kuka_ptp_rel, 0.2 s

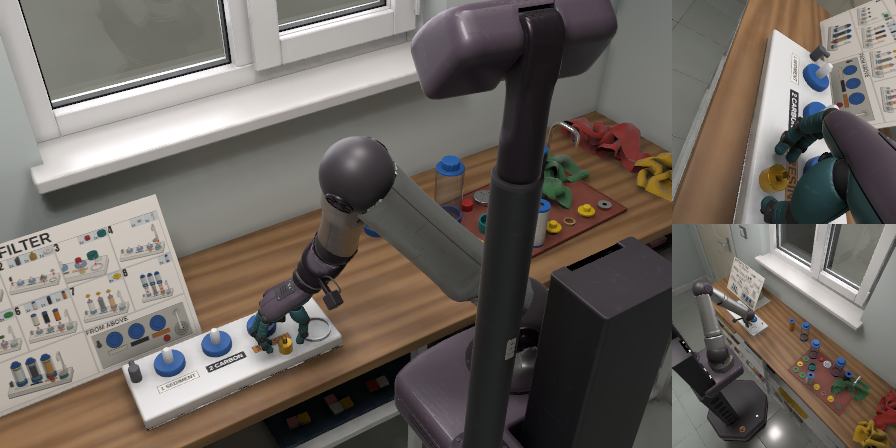R joints -61 42 -44 121 102 50 -130, 396 251 858, 1 -1 -100, 30 95 0, 44, tips 15 17 124, 24 76 125, 6 76 125, -10 41 64, -21 40 56. Torso joints 671. Base. Camera -507 595 1868, 70 -37 -61, -49 -87 -4

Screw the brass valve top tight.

PTP_REL {A1 3.55, A2 4.02, A3 0.80, A4 -8.85, A5 -13.63, A6 11.48, A7 -8.74}
GRIP(43.6)
SET_ring({ring_x 0.0, ring_y -0.7, ring_z 1.1})
